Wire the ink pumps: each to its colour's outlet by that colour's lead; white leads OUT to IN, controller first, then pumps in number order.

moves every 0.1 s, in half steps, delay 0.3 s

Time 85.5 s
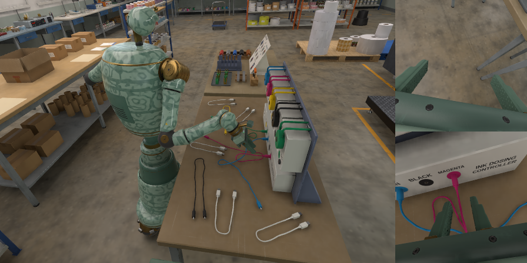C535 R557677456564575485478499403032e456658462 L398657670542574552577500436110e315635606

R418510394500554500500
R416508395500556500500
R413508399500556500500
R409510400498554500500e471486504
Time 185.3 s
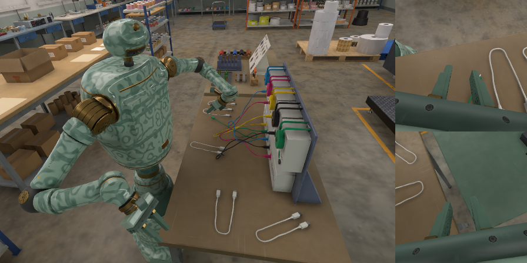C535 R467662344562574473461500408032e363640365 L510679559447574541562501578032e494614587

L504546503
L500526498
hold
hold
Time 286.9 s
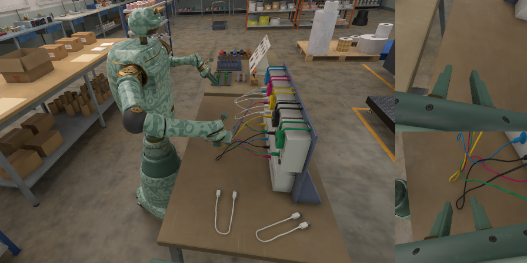C535 R520662459516574565597500476032e441600413 L525663633566574489483500401032e426634674

R500500500
hold
B500494500
B501484500
B501473500
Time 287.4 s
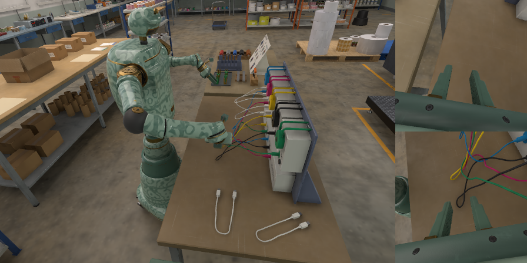C535 R520662458515574565597500477032e442601413 L525663633566574489484500401032e426634673

B501464499
B502456499
B502451500
B502449500
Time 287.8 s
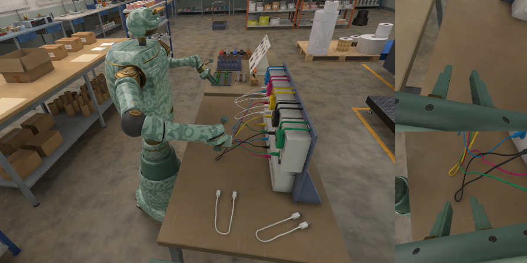C535 R519662451515574565597500477032e441600408 L524663625566574489484500401032e425634668

B502449499
B502452499
B501459500
B501467500
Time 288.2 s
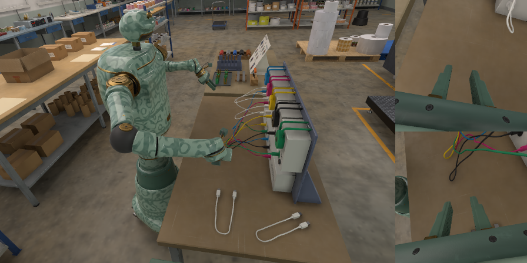C535 R516662430515574565597500477032e439600388 L522663605566574489484500401032e423634648

B501477500
B501489500
hold
hold
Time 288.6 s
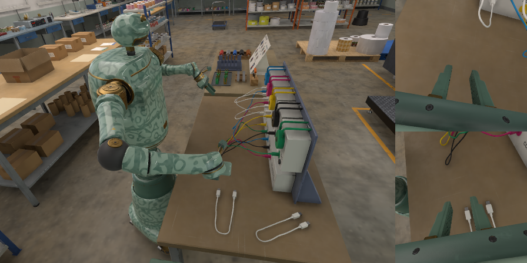C535 R514662413515574565597500477032e436600370 L520662588566574489484500401032e421634630

hold
hold
hold
hold
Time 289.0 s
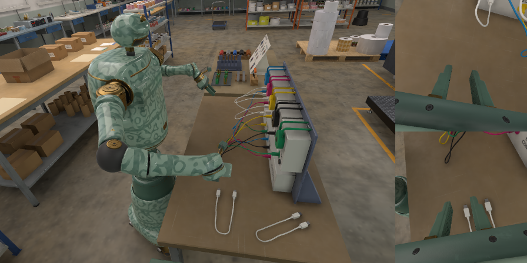C535 R514662413515574565597500477032e436601368 L520663587566574489484500401032e421634628

hold
R504504501
R510514497
R529534496
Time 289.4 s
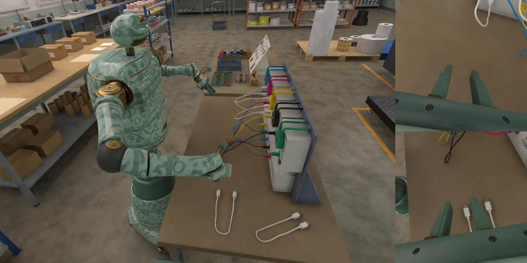C535 R514662412515574565597500477032e436600368 L520663587566574489484500401032e421634628

R545552494
R557566494
R562574493498500500500e565558543
R551576493e556570546
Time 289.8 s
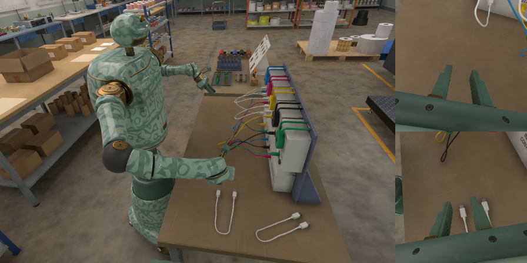C535 R518667412515574565597500477032e439602369 L520663587566574489484500401032e421634628

R537576497e542570546
R518570499e527560538
R506560499e516546531
R500540498e507532519
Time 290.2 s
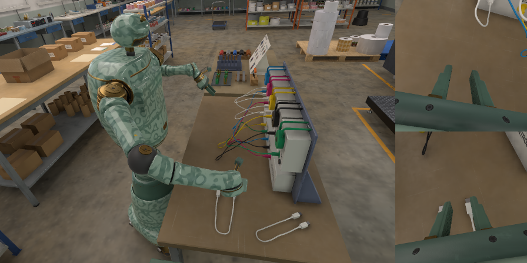C535 R529682410515574565597500478032e452613377 L520663587566574489484500401032e421634628

R500522500e503518510
Re502508502
hold
hold
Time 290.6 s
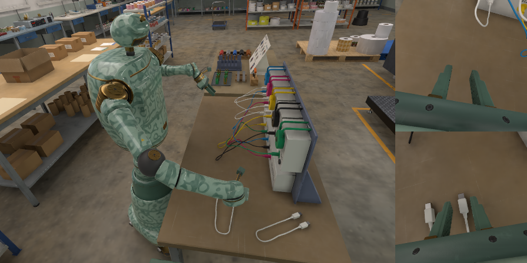C535 R531693410515574565597500477032e456623384 L520663587566574489484500401032e421634628

hold
R500502500500498500500
R500506502
R501512506500498500500e505516511
R501518508500498500500e504520515
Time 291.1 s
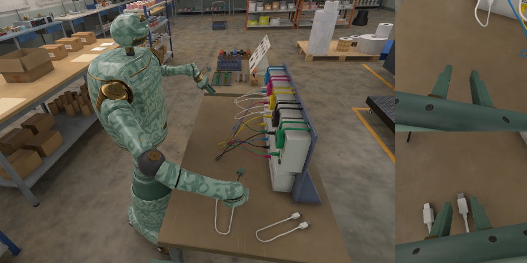C535 R531693410515574565597500477032e456624385 L520663587566574489484500401032e421634628

R501520508
R499518504500498500500
R500512502
R500508500
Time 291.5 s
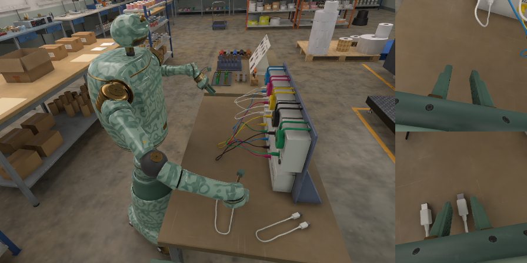C535 R531696411514574566598500479032e457627387 L520663587566574489484500401032e421634628

hold
hold
hold
R500498500500500500468
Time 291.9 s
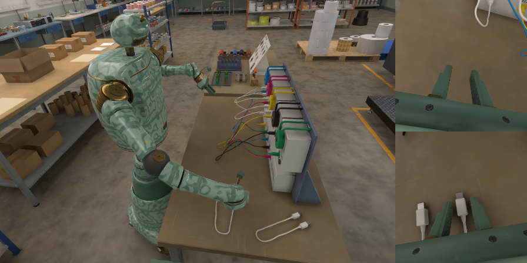C535 R532699412514574566598500479032e459629389 L520663587566574489484500401032e421634628

hold
hold
hold
hold
hold
